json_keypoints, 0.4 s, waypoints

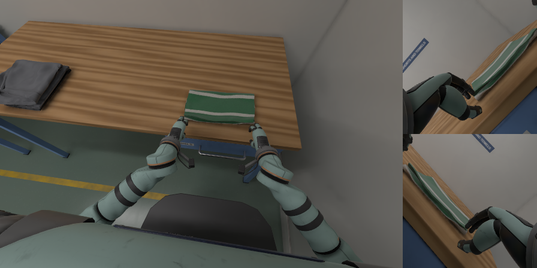R 433 -128 844, 52 6 -85, 85 10 52, 26, tips 12 20 104, 18 58 105, 4 59 105. L 429 127 845, 53 -2 -85, -85 3 -53, 26, tips 12 -20 104, 18 -59 105, 3 -59 105. Base. Head 8 55. Camera 122 10 1383, 48 8 -87, 14 -99 -1
{"right": {"points": [370.7, -135.4, 946.7, 413.4, -130.2, 832.3, 452.6, -125.5, 856.5], "thumb": [12.3, 19.7, 104.5], "index": [17.6, 58.5, 105.0], "middle": [3.5, 58.6, 105.1]}, "left": {"points": [365.9, 129.2, 946.9, 409.6, 127.4, 832.8, 448.5, 125.9, 856.9], "thumb": [12.3, -20.2, 104.5], "index": [17.6, -58.5, 105.2], "middle": [3.2, -58.6, 105.0]}, "base": [0.0, 0.0, 0.000], "head": [0.140, 0.961]}

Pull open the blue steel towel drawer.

{"right": {"points": [359.4, -135.5, 951.2, 403.2, -130.2, 837.2, 442.3, -125.6, 861.9], "thumb": [12.5, 19.4, 104.5], "index": [17.5, 57.9, 105.0], "middle": [3.6, 58.6, 105.1]}, "left": {"points": [354.3, 129.8, 951.4, 399.2, 127.9, 837.8, 437.9, 126.5, 862.3], "thumb": [12.6, -20.7, 104.5], "index": [17.6, -58.6, 105.1], "middle": [3.3, -58.0, 105.0]}, "base": [-56.5, 0.0, -0.005]}
